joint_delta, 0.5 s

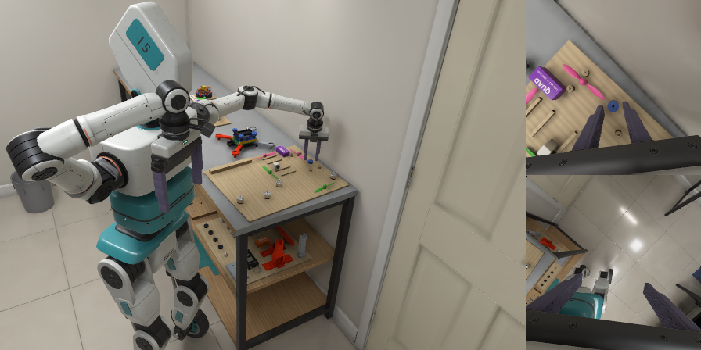R joints 155 42 -113 106 -39 102 -121, 318 -194 403, 0 0 -100, 0 -100 0, 128. L joints 55 85 -64 61 -98 80 88, 338 730 45, -6 15 -99, 93 36 0, 39. Torso joints 395. Base. Camera 881 -875 1020, -37 75 -54, 89 46 3

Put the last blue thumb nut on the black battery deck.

L486494494490507480499461 B500500500
